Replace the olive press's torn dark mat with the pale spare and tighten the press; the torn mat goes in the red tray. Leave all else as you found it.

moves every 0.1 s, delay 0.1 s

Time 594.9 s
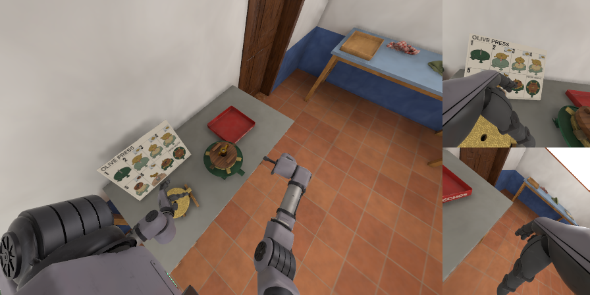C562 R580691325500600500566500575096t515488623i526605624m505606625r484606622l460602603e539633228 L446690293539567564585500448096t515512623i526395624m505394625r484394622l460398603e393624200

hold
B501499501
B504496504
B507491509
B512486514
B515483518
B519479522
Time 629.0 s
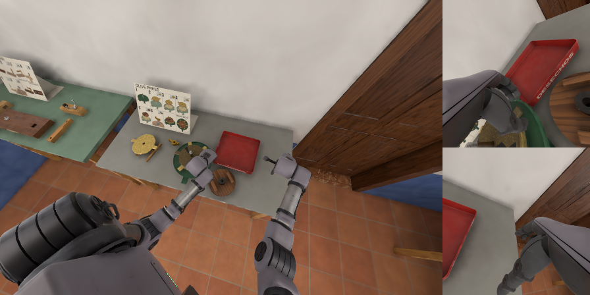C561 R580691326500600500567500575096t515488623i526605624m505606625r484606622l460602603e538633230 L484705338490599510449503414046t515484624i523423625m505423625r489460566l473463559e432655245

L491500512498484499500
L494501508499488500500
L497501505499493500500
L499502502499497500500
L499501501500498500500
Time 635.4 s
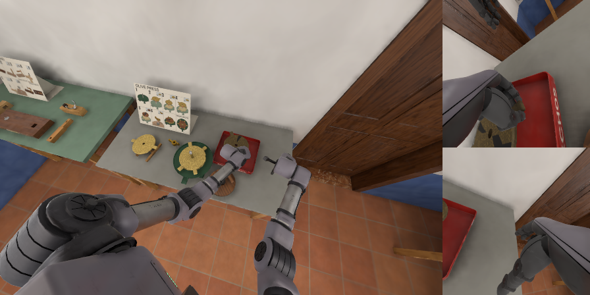C561 R579691326500600500567500575096t515488623i526605624m505606625r484606622l460602603e538633230 L534718348494598521403500475017t516471624i522439625m505439626r488457556l472460551e469647271

L500504500502501498500
L500510499504501497500
L499520499504501497500
L500526499502501498500
L500525501500501499500
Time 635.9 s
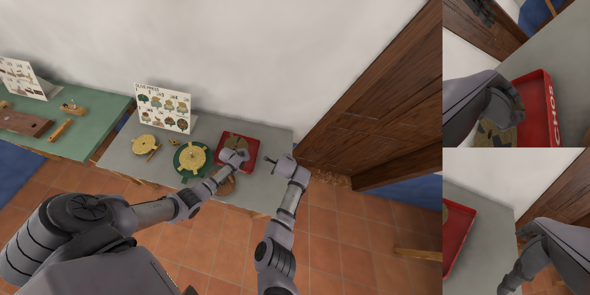C561 R580691326500600500567500575096t515488623i526605624m505606625r484606622l460602603e538633230 L534725347498597525403504476017t516471624i522439625m505439626r488457556l472460551e469646272

L500521501498501499500
L500515501496500499500
L499510501496500499500
L500505501498500499500
hold
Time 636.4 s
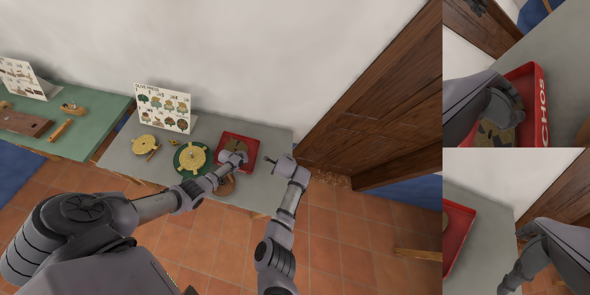C561 R580691326500600500567500575096t515488623i526605624m505606625r484606622l460602603e538633230 L534732348500598520403505477017t516471624i522439625m505439626r488457556l472460551e472643278

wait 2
Lt502478493i499512496m500512494
L500499499t500501500i500501500m500501500
L500499499500500500500i500499500m500499500
L500499500
Lt500499500i500499500m500499500
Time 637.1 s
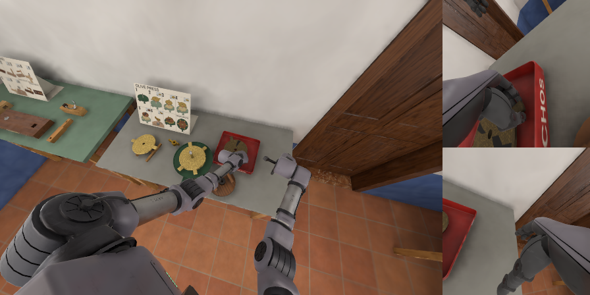C561 R579691326500600500567500575096t515488623i526605624m505606625r484606622l460602603e538633230 L534732347500598520403505476021t516474624i522438626m505438626r488457556l472460551e471643278

L500497501i500499500
L500491501t500503499i500495499m500495499
L499484503500499500500t500507500i501492500m500490499r500502505l500501504
L493475511499496500500t500509500i501490500m500489499r500501505
L484468519498494499500t500508500i501491500m500490500r500500506l500501504
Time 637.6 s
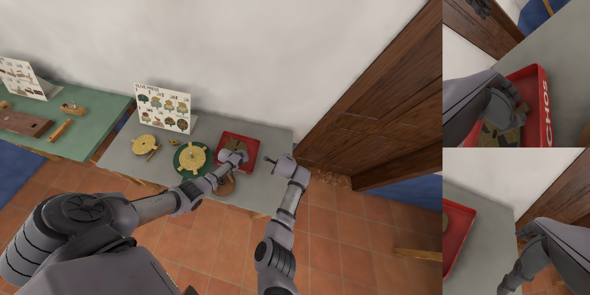C561 R580691326500600500567500575096t515488623i526605624m505606625r484606622l460602603e538633230 L534728348500598519403505475034t516478624i523430625m505430625r488459558l472460553e469645276

L472468525498492499500t499504500m500495500r500501505l500501504
L462474524498491499500r500501504l500501504
L454479522498491499500r500501503l500501503
L451483520498491499500l500501502
L449486518498491499500
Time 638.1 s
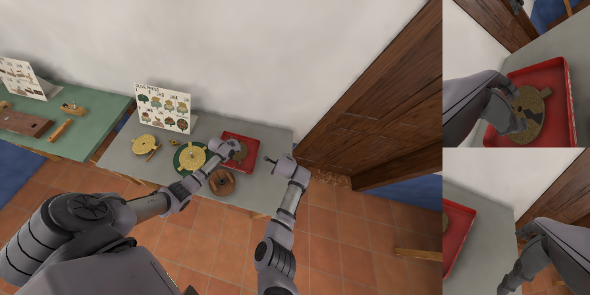C561 R580691326500600500567500575096t515488623i526605624m505606625r484606622l460602603e538633230 L518714359500599516408506462046t515484624i523423625m505423625r489460565l473462558e456649277

L448489517497491499500
L446491516497491499500
L447492515498491499500
L447494514498491499500
L446496513498491499500
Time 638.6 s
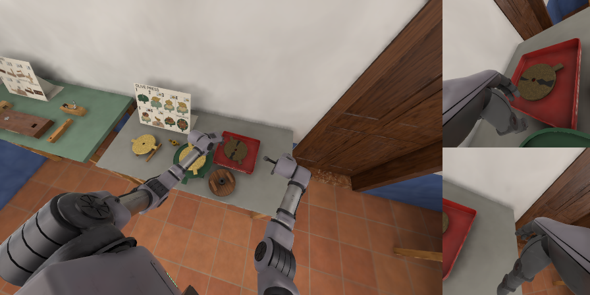C561 R580691326500600500567500575096t515488623i526605624m505606625r484606622l460602603e538633230 L488708368499599512416506446046t515484624i523423625m505423625r489460566l473462559e428648281

L446497513498491499500
L444498512498491499500
L444499511498491499500
L444499510498491499500
L446500509498491499500
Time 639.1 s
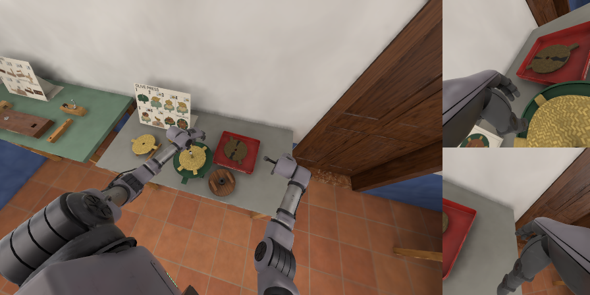C561 R580691326500600500567500575096t515488623i526605624m505606625r484606622l460602603e538633230 L462706374499600508425505434046t515484624i523423625m505423625r489460566l473462559e409642284

L445502509498491499500
L445503508498491499500
L444503508498491499500
L444504507497491500500
L445505505497491500500
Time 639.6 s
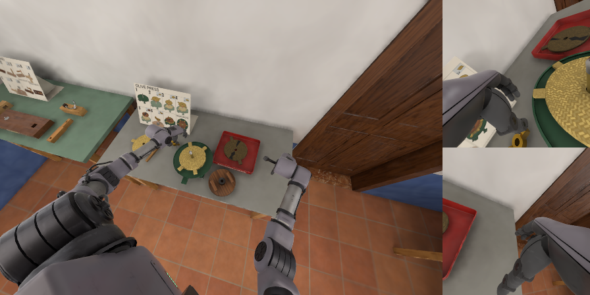C561 R579691326500600500567500575096t515488623i526605624m505606625r484606622l460602603e538633230 L433707379500600504437504422046t515484624i523423625m505423625r489460566l473462559e392630287

L444507504498491499500
L445509503498491499500
L445511501498491499500
L446513498498491499500
L451517493498492500500
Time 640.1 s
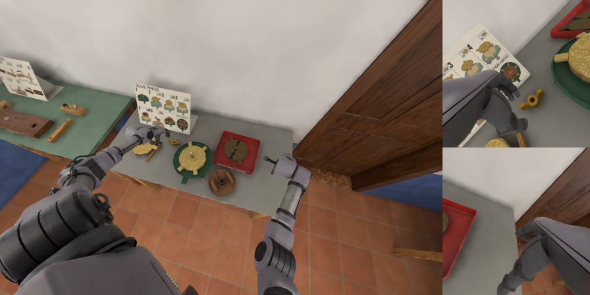C561 R580691326500600500567500575096t515488623i526605624m505606625r484606622l460602603e538633230 L404711381502600500451501413046t515484624i523423625m505423625r489460566l473462559e385621291

L460519490498493500500
L473517489498494500500
L487512492499496500500
L495507495
L498504497500499500500
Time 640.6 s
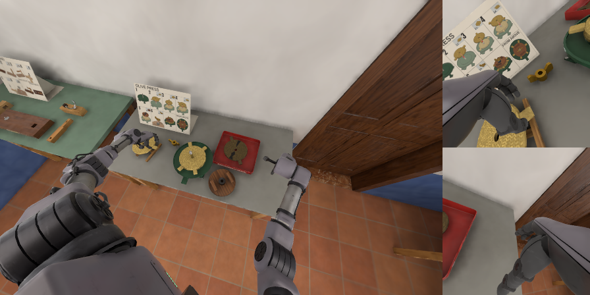C561 R579691326500600500567500575096t515488623i526605624m505606625r484606622l460602603e538633230 L386719376503600497461499408046t515484624i523423625m505423625r489460566l473462559e387621293

L498502498
hold
hold
hold
L501507499t500497500i500503500m500503500
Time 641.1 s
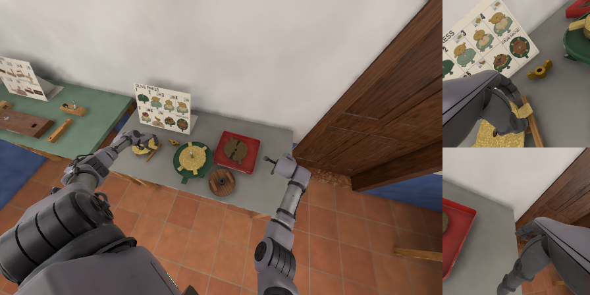C561 R579691326500600500567500575096t515488623i526605624m505606625r484606622l460602603e538633230 L385720375503600498462499407046t515484624i523423625m505423625r489460566l473462559e387622293

L501514497t500495500i500505500m500505500
L502518497m500505500
L502516498t500496500i500505500m500505500
L502509500t500496500i500505500m500505500
L501503500i500505500m500505500
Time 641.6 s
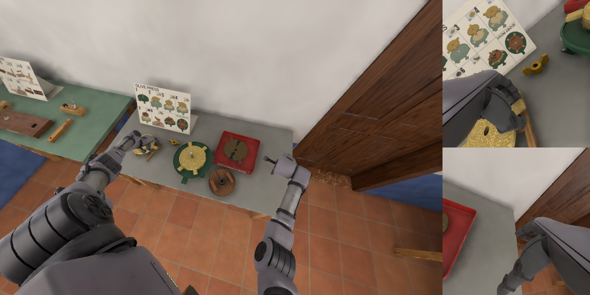C561 R580691326500600500567500575096t515488623i526605624m505606625r484606622l460602603e538633230 L386727374503600498462499407034t515479624i523429625m505429625r489460566l473462559e395625297

Lt500497500i500505500m500505500
Lt500496500i500505500m500505500
Li500505500m500505500
Lt500496500i500505500m500505500
Lt500501500i500505500m500502500
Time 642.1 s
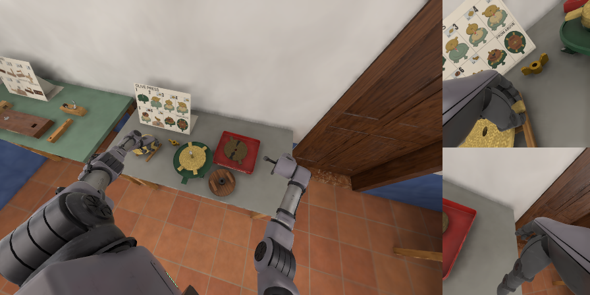C561 R579691326500600500567500575096t515488623i526605624m505606625r484606622l460602603e538633230 L386728374503600497462499407022t515474624i522437625m505437625r489460566l473462559e397626298

Lt501493499i500503499m500503499
Lt503475492i499510496m500511495r500500498l500500498
Lt505460483i499517492m500517491r500500497
Lt505458480i498521491m500520489r500500497l500500497
Lt506458480i498522491m500522489r500500497
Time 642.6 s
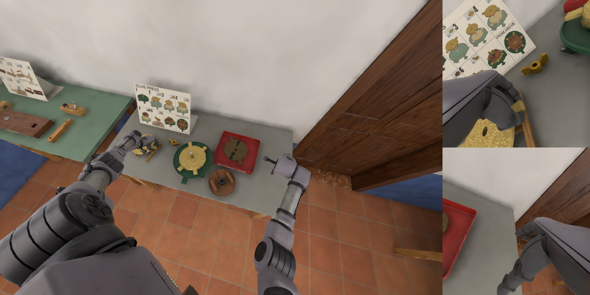C561 R580691326500600500567500575096t515488623i526605624m505606625r484606622l460602603e538633230 L386728374503600498462499407018t515471624i522439625m505438625r489460563l473462558e397626298

Lr500500497l500500498
Lr500500497l500500498
Lm500521489r500499497l500500498
L499499500500500501500
L499494500500500503500t506458479r500499498l500499498
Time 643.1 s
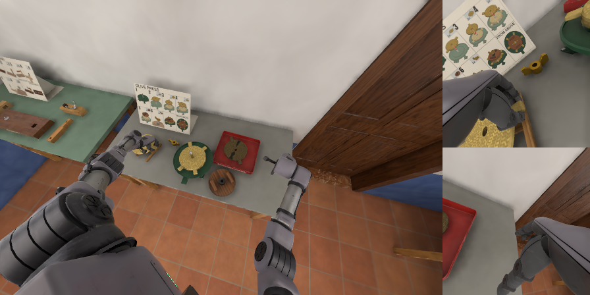C561 R580691326500600500567500575096t515488623i526605624m505606625r484606622l460602603e538633230 L386728374503600498462499407018t514472624i522439625m505439625r488459559l473462554e397626298

L499487499501499504500
L501479499502499506500r500499498l500499498
L504473499504500508500
L512467498504500507500
L523464494503499504500m500522488r500499499l500499499
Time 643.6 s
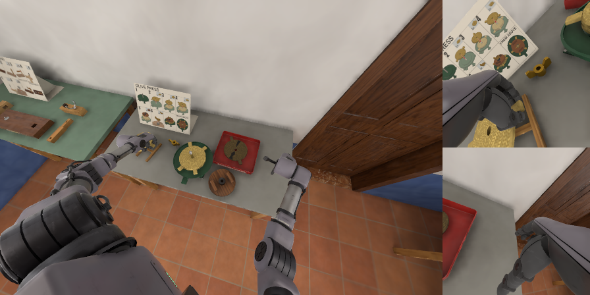C561 R580691326500600500567500575096t515488623i526605624m505606625r484606622l460602603e538633230 L387716374491600501463498407017t514471624i522439625m505438626r488458556l473461552e380621284

L533464491502498502500
L541467487501498501500
L544473485501498501500
L548476485501498502500
L548480485501498502500
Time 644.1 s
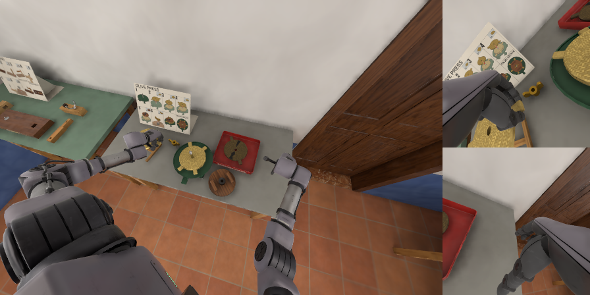C561 R580691326500600500567500575096t515488623i526605624m505606625r484606622l460602603e539633230 L405701368488599503465498406017t514471624i522439625m505438626r488457555l472460551e371611281

L551481484501498501500
L551484484501499502500
L551486484501499502500
L552487483501498502500
L552488483
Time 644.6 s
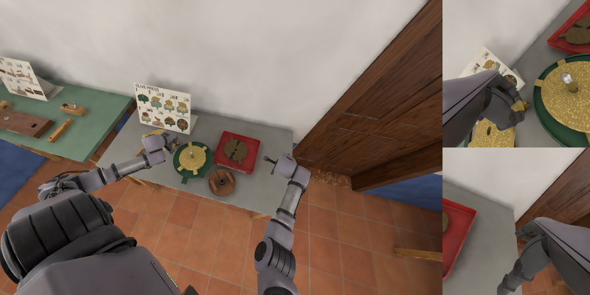C561 R580691326500600500567500575096t515488623i526605624m505606625r484606622l460602603e538633230 L432692359485599505468499405017t514471624i522439625m505438626r488457555l472460551e376621276

L552490483500499502500
L552492484501499503500t508459479l500499500
L553493483501498502500
L554494483501498502500
L551497484
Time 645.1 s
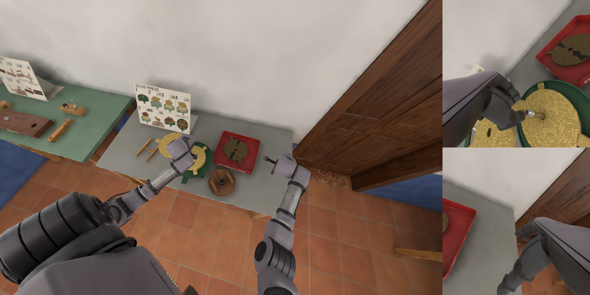C561 R580691326500600500567500575096t515488623i526605624m505606625r484606622l460602603e538633230 L459688350482598505471500404017t515471624i522439625m505439626r488457555l472460551e406647262

L548501485500499502500
L540503487500499502500
L528506491501499502500
L515506495
hold
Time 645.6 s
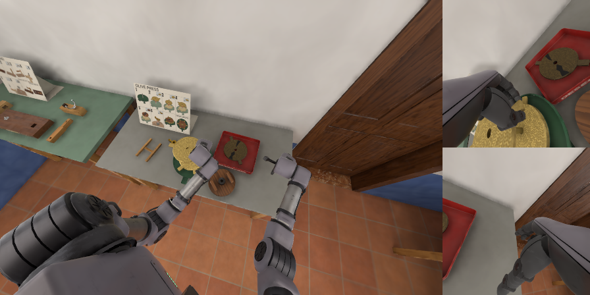C561 R580691326500600500567500575096t515488623i526605624m505606625r484606622l460602603e538633230 L479689344479598506473500404017t516471624i522439625m505439626r488457555l472459551e438655251

L501501500
hold
L500500500
L500502500
L500506501
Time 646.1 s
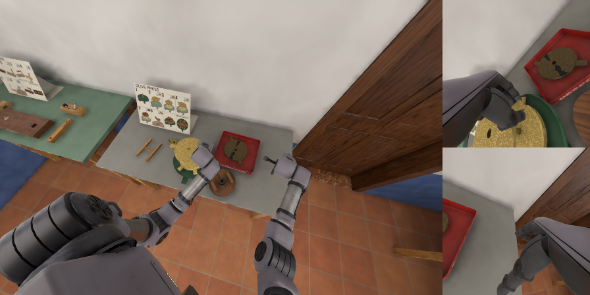C561 R579691326500600500567500575096t515488623i526605624m505606625r484606622l460602603e538633230 L480690343479598506473500404017t516471624i522439625m505439626r488457555l472459551e440655250

L500511501501501500500
L501514501t505459480i498523490m500522487
L501514501
L500513500
L500512500
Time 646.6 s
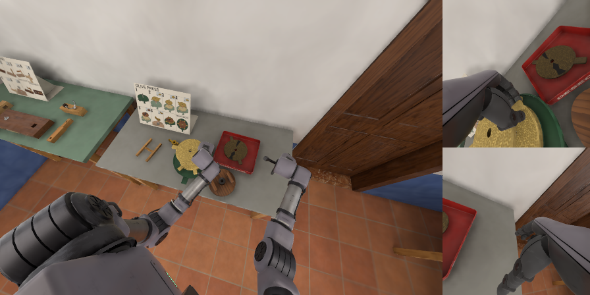C561 R580691326500600500567500575096t515488623i526605624m505606625r484606622l460602603e538633230 L481697344479598507472501404017t515471624i522439625m505439626r488457555l472459551e439655250

L500511500
L500508500
hold
L499501500500500500500
hold
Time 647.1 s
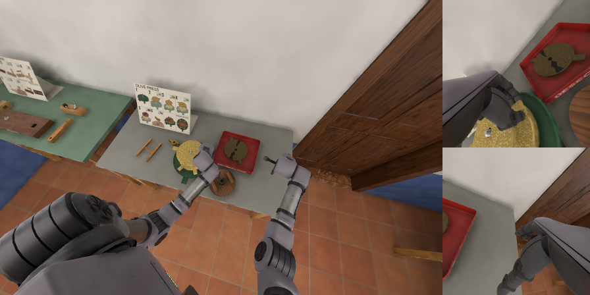C561 R579691326500600500567500575096t515488623i526605624m505606625r484606622l460602603e538633230 L480700344479598507472501404017t515471624i522439625m505439626r488457555l472459551e439655249

hold
L500505500
L500511500
L500518499
L500522499
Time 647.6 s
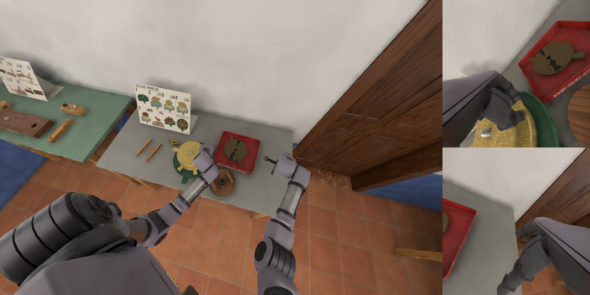C561 R580691326500600500567500575096t515488623i526605624m505606625r484606622l460602603e538633230 L480703344480598507472501404017t515471624i522439625m505439626r488457555l472459551e438655249

L500522499500500498500
L500517500500500496500
L499512500500500496500
L499508500499500497500
L500504500499500498500
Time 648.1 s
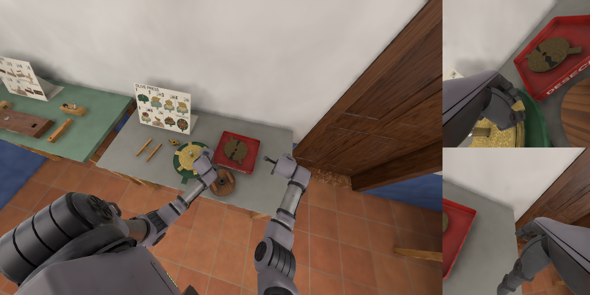C561 R580691326500600500567500575096t515488623i526605624m505606625r484606622l460602603e538633230 L480713343485599506472501404017t515471624i522439625m505439626r488457555l472459551e437655250

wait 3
Lt502478493i499512496m500512495
L500499500t501500500i500501500m500501500
Lt500501500i500499500m500499500
L500499500
L500499500t500499499i500499499m500499499
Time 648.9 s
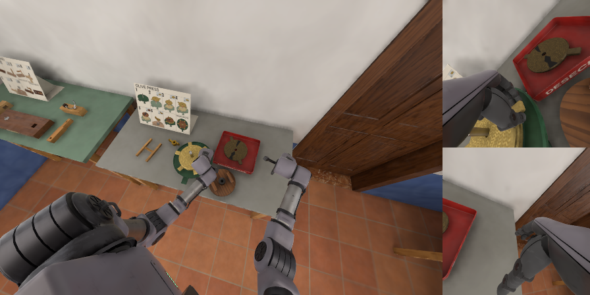C561 R579691326500600500567500575096t515488623i526605624m505606625r484606622l460602603e538633230 L480713343486599506472501404021t515474624i522438626m505437626r488457555l472459551e436655250

L500497500t500500499i500499500
L500492500500500499500t500503500i500495500m500495500r500500501
L501486498500500498500t500506500i501492500m500492500r500502505l500502504
L506481490498501494500t500508500i501490500m500490500r500501505l500501504
L513480481496501489500t500508500i501490500m500490500r500501505l500501504
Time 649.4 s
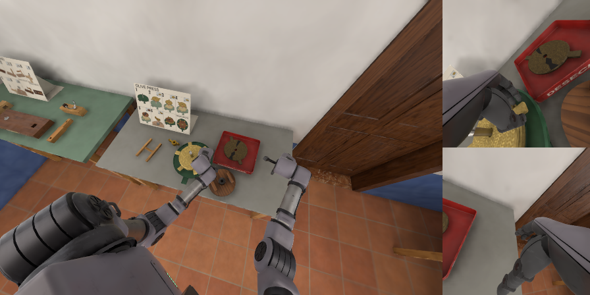C561 R579691326500600500567500575096t515488623i526605624m505606625r484606622l460602603e538633230 L481710343487599506472502404030t515477624i522432625m505432626r488458557l472460552e436655249

L520491471495501485500t500509500i501490500m500490500r500501505l500501504
L525505464494501483500t500510501i501490500m500490500r500501505l500501504
L527516461493501482500i501492500m500493500r500501504l500501503
L526521462494501482500t500504500m500496500
L523524467495501483500
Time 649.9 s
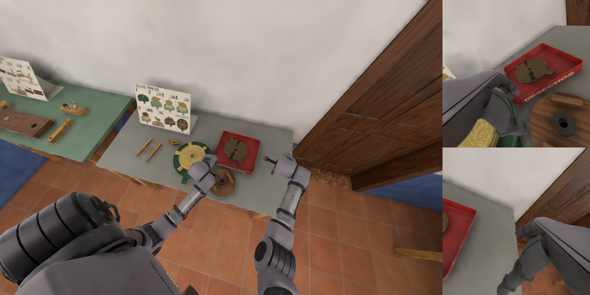C561 R580691326500600500567500575096t515488623i526605624m505606625r484606622l460602603e538633230 L492708328513599497471501404060t515491625i524416625m505416626r489459565l473462559e435654237

L519525472495501486500
L512520481496501489500
L506513490497500493500
L502508496499500496500
L502505498
